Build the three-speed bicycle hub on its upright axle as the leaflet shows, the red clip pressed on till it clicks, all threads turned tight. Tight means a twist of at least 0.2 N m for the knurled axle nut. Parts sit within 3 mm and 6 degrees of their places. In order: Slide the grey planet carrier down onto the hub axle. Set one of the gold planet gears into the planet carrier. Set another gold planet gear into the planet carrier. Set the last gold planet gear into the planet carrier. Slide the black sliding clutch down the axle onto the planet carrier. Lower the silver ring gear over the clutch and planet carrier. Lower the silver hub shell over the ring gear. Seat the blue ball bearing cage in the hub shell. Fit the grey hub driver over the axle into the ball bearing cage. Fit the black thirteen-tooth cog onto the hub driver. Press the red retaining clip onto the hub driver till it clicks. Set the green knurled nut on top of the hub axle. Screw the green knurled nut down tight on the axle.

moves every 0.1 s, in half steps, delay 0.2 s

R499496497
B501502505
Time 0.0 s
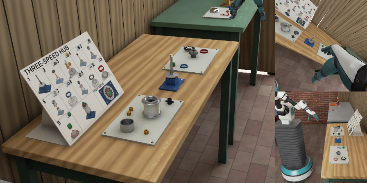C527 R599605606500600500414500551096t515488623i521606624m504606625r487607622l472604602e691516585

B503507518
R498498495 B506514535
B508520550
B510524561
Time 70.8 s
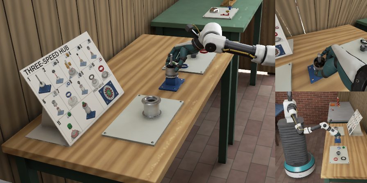C527 R527661628446580474457500590039t515509625i515584626m506544574r490541565l479539560e637641586

R501452496
R501464496
R501480496
hold
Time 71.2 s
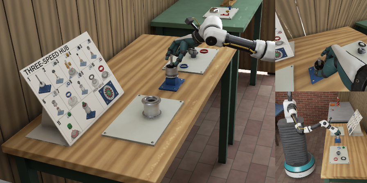C527 R527653628446580474457500590039t515509625i515584626m506544574r490541566l479539560e637639588

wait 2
Ri500501500m500500501
Rt500495501i502507501m499501512
Rt500487500i505515500m499512533
Rt500482499i506518499m499541546
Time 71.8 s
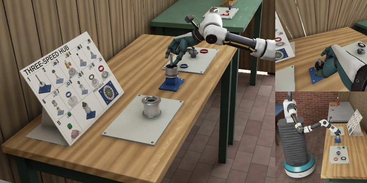C527 R527652627446580474457500590040t515509625i515585626m506543575r490541566l479539560e637638589

Rt500484498i507514498m501555535
Rm501548515
Rm501526502
hold
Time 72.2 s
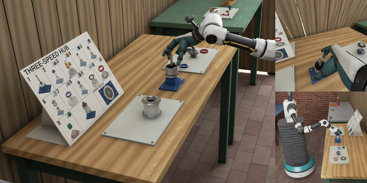C527 R527652628446580474457500590092t515490624i523605625m505589625r490541566l479539560e637638589

hold
Rm500501500
hold
R500494494t500509501i500494501m500494500
R497480478501498503500i500488501m500488500
R495464456499496504500t500508501i500489500m500488500
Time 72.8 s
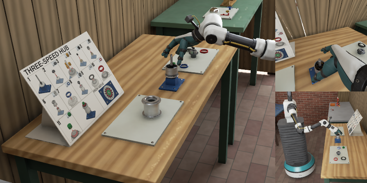C527 R527652627446580474457500590096t515488623i524605625m506606625r490541566l479539560e637638589

R492452429498494506500t500506500m500495500
R490450411495492507500t500505500m500497500
R486468397495492509500t500506500m500497500
R485496395494492511500t500501500i500499500m500499500
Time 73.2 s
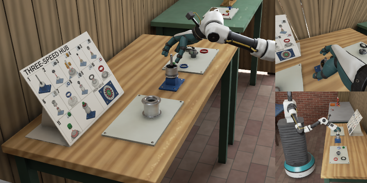C527 R526645617445579472454499589078t515500624i524592625m506594625r490541566l479539560e637639588

R485528395493490512500i500499500m500499500
R487548402491490514500
R490564409490490516500
R493570414489492517500
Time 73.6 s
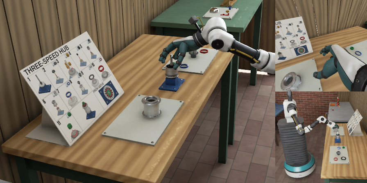C527 R522647596441573465449499586075t515502624i524591625m506592625r490541566l479539560e634648578

R492576416488492517500
R487570423488492517500
R480554437491492514500
R480534456495496509500
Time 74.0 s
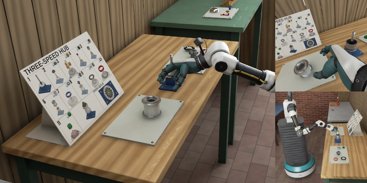C527 R520661579435563456444500583075t515502624i524591625m506592625r490541566l479539560e637659560

R485514477
hold
hold
hold
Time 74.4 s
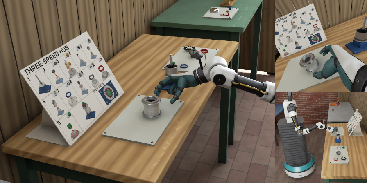C527 R516668571433558453442500581075t515502624i524591625m506592625r490541566l479539560e637663549

hold
R486500486
R469504474500498500500
R459508466
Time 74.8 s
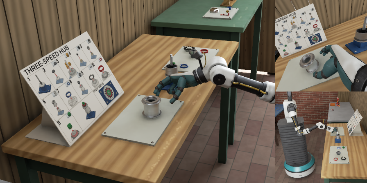C527 R516668572433558453442500581075t515502624i524591625m506592625r490541566l479539560e636663549

R459508466
R463508467
R468506471
R481502482
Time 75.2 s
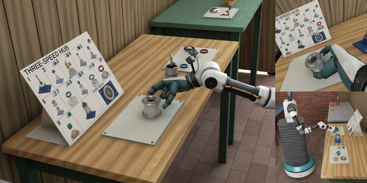C527 R507670565434558452441500581075t515502624i524591625m506592625r490541566l479539560e629663542

hold
hold
hold
hold
Rt500505500i500494500m500495500
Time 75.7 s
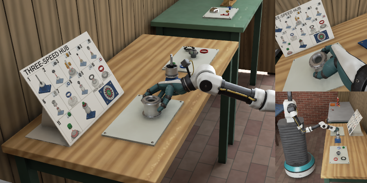C527 R504671563434558452441500581075t515502624i524591625m506592625r490541566l479539560e624663538

R503498499
Rt500505500i500494500m500495500
Rt500505500i500495500m500495500
Rt500505500i500495500m500495500
R501498498t500505500i500495500m500495500
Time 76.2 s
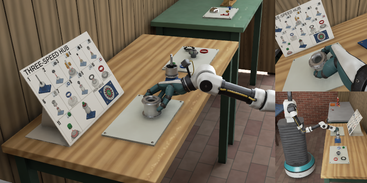C527 R504671563434558452441500581065t515506624i524585625m506587625r490541566l479539560e624663538

Rt500505500i500501500m500495500
Rt500499500i500501500m500495500
Rt500504500i500497500m500498500
Rt500513499i499493500m500495499r500500498l500500498
Rt501521497i499490499m500492498r500500497
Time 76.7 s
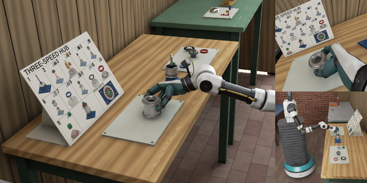C527 R504671563434558452441500581057t515510624i524583625m506581626r490541566l479539560e624663538

R503490499t501524497i499489499m500490498l501500497
R503478499t501525496i499487498m500488497r500500497
R507460511499502502500r500500497l501501497
R515444529t503524496
R527434550500506500500r500500497l500500498
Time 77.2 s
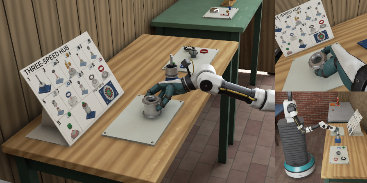C527 R504671563434558452441500581053t514513624i524580625m506580625r490541563l479539557e624663538

R534428565500508500500t504525496l500500498
R535424574500512500500
R536422577500516500500i499488499r500501498l500501498
R535424579500518500500
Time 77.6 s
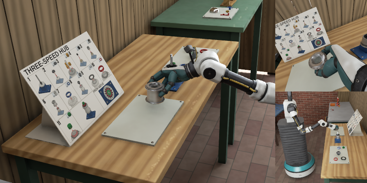C527 R508659572432557454444500583053t514512624i524580625m506580625r490541559l479540554e626661548

R535428579500520500500
R536436583500522500500r499501499l500501499
R536442588500524500500
R534452593500524500500
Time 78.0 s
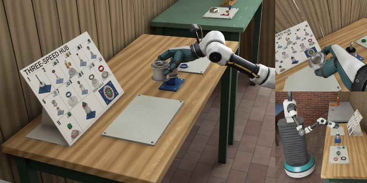C527 R515645589427557463455500589053t515512624i524580625m506580625r490541557l479541552e631656565

R535462598502526501500r500501499
R534472600502528501500
R535480598502530501500
R529496583500528500500
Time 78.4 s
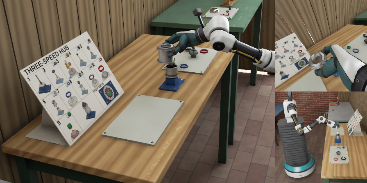C527 R522635609422557476471500596053t515512624i524580625m506580625r490542556l478542551e638646581

R521520554500518500500
R510542525499510502500
R504558506
R503558499
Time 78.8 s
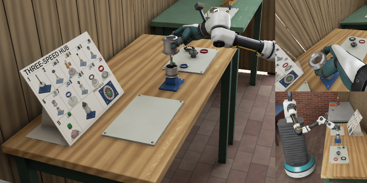C527 R528635626419557490488500599053t515512624i524580625m506580625r490543556l478542551e643639589

R501552496
R503536497
R501516496
hold
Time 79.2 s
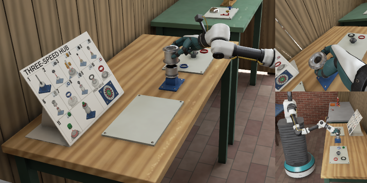C527 R528648628418557491490501599053t515512624i524580625m506580625r490543556l478542551e645644584

hold
hold
hold
R501500498
R501504498
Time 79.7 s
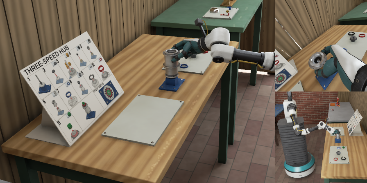C527 R528650627418557491490500599053t515512624i524580625m506580625r490543556l478542551e645645583

R501508498499500502500t504525496
R501510496
R503518497
R503524499
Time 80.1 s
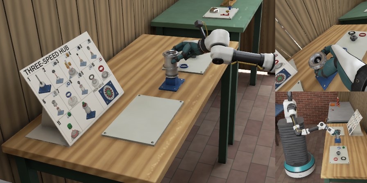C527 R528652627418556491490501599053t515512624i523580625m506580625r490543556l478542551e645646582

R503530499
R503532499
R503520499
hold
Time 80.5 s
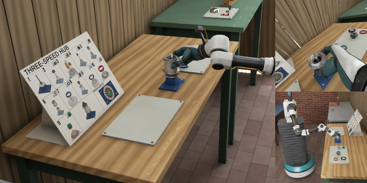C527 R528658627418556491490501599053t516512624i523580625m506580625r490543556l478542551e645648580

hold
Rt502519498i500491499m500492499
R501496498t501506500i500497500m500497500
Rt500499500i500501500m500501500
Rt500497500i499503500m500503500
Rt500496500i500505500m500505500
Rt500492500i500510500m500510500r500500503l500499501
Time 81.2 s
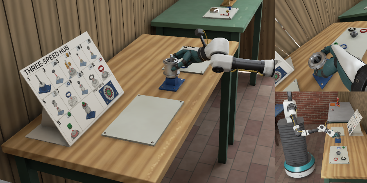C527 R528660628418556491490501599055t516510625i524580626m506580625r490543556l478542551e645649579

Rt500494500i500508500m500507500r500499504l500498505
Rt499497500i500504500r500498507l500499504
R505494498m500501500r500499504l500499503
R519492501r500501503l500500502
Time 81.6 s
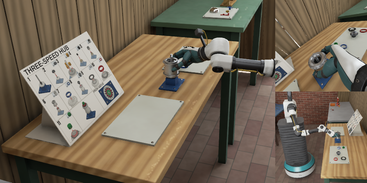C527 R528660628418556491490501599071t516503625i524590626m506589625r490542559l478540553e645649579

R537490503r500500502
R552488504r500500502l501500502
R556488503
R552492504r500499501l500500502
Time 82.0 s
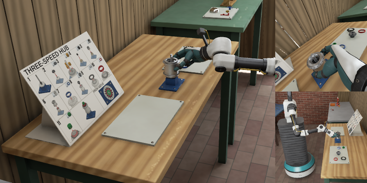C527 R531660628418556491490501599072t515503625i524590626m506590625r490542564l478540557e649647581

R542494502r500499501l500500502
R525496501r500499501
hold
hold
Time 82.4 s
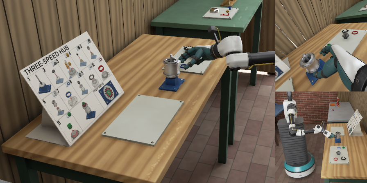C527 R542659629418556491490501599072t515503625i524590626m506590625r490540565l478540559e662636590

hold
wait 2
Rt500499500i499502500m500495499
Rt500494500i496508500m499478491
Rt500489499i493512499m499458470
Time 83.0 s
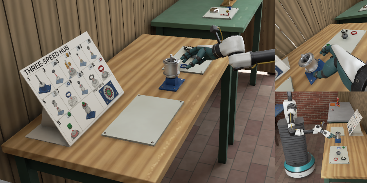C527 R543659629418556491490501599072t515503625i524590626m506590625r490540566l478539560e664634591

Rt500487498i493512498m500462456
Rm501479465
hold
Rm500498493
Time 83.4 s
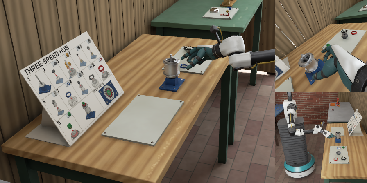C527 R543659629418556491490501599068t515493624i517603625m505549595r490540566l478539560e664634591

Rm500500495
hold
Rt500504501i500498501
R502500511500498494500t500516501i499489502
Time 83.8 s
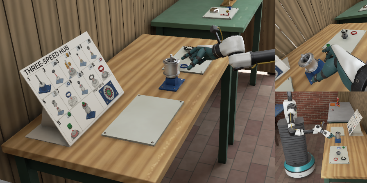C527 R543659629418556491490501599071t515488623i515606624m506543576r490540566l478539560e664634591

R505504534501496485500t500517498
R508506560504494476500t500513495i500487498
R512504579507492469500t501511488i501490493
R514502590509490465500t501510486i500488486
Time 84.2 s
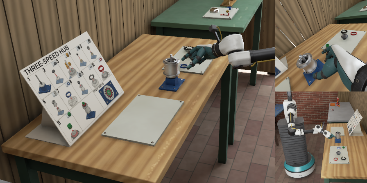C527 R544659632420560490488501599053t515502624i515596626m506543574r490540566l478539560e663632593

R515506593507490464500t500506494i500492492
R514516590509490465500t499506498i500494498m500500498r500500499l501500499
R510526584509490463500t500501497i501497494m501500500r500500501l501500500
R507538579511490464500t500503497i500497498m500500499r500500499l500500499
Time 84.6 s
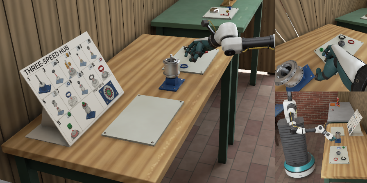C527 R547662650437577488482500598032t516515610i515581614m506543574r490540566l478539560e657626598

R503542573511490464500t501507497i501493498m500500497r500500497l500500497
R499542555508492471500t500498499i500502498m500500501r500500501l500499500
R495536532507494481500t500497499r500500502l500500501
R496524511506498489500i500504496r500500502l500500502
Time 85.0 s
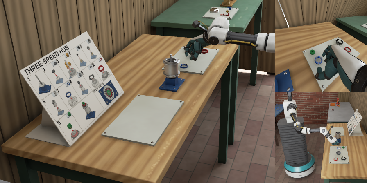C527 R550670667458590489475500597025t516519608i516575612m506543572r490540565l479540558e638631595

R499508502504500495500i500501498
hold
hold
hold
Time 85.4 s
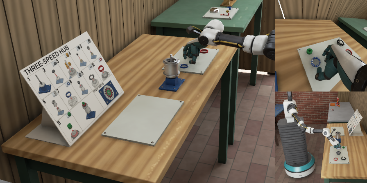C527 R549676672467594490472500596029t516516607i516578607m506543574r490540566l479539559e626630592

hold
hold
R502494494
hold
hold
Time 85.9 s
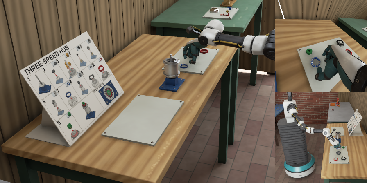C527 R549676672467594491473500596030t516516607i516578607m506543574r490540566l479539560e626630592

hold
R494506494
R484516492
R479522488
R482518491
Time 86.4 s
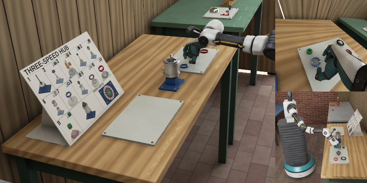C527 R549676672467594491473500596030t516516607i516578607m506543574r490540566l479539560e626631591

R492510493
R499500496
hold
hold
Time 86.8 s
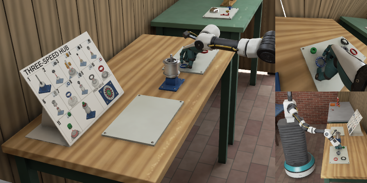C527 R545681671467594491473500596030t516516607i516578607m506543574r490540566l479539560e620631589

hold
Rt501503499i501495500
R501496496t501504499
Rt501506499i501495500
Ri500495500
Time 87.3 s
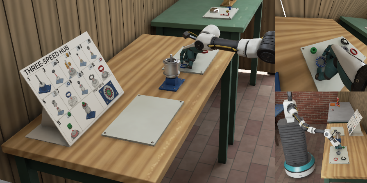C527 R545681671467594491473500596028t516517607i516577607m506543574r490540566l479539560e620631589

Ri500495500
Rt500498500i500499500
Rt500501500i501498499m500500498r500500498l500500499
Rt500503499m500500497r500500497l501500497
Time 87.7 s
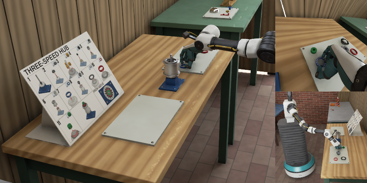C527 R544681671467594491473500596022t517521606i517571608m506543574r490540566l479539560e619631588

Rt500504499i500496499m500500497r500500497
R503496497t500504499m500500497r500500497l501500497
Rm500500497r500500497
R503498497i501495499m500500497r500500497l500500498
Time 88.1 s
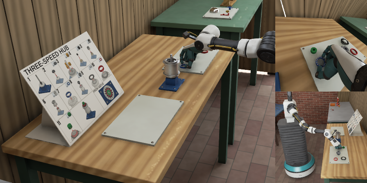C527 R545681671467594491473500596021t517521606i517571607m506543571r490540563l479539557e619631589

Rm500500497r500500497l500500498
hold
Rm500500497r500501498l500501498
hold
R501490496
R501476496m500501499r499502499l500501499
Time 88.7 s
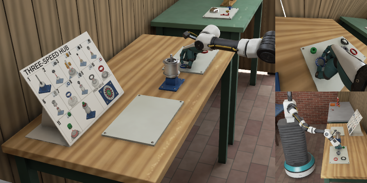C527 R545681671467594491473500596021t517521607i517571608m506543566r491540559l479540553e619631589

R498454489500496500500
R492432474501492496500
R486414457502490494500
R477406441502490494500
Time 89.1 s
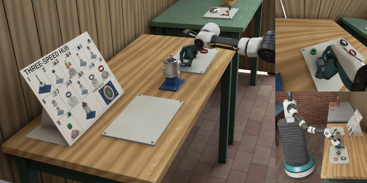C527 R544677670467594490472500596022t517521607i517571608m506544564r490542557l478541552e621631589

R468406429502490494500
R464408423501490496500
R462416418500490500500
R460426411499490502500
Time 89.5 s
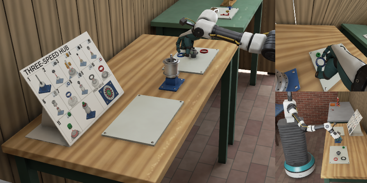C527 R540660660472595490465500594022t517521607i517571608m506544564r490542557l478541552e624631591

R462438401499492504500
R464456393495492507500
R473484403495494507500
R485512431496494505500
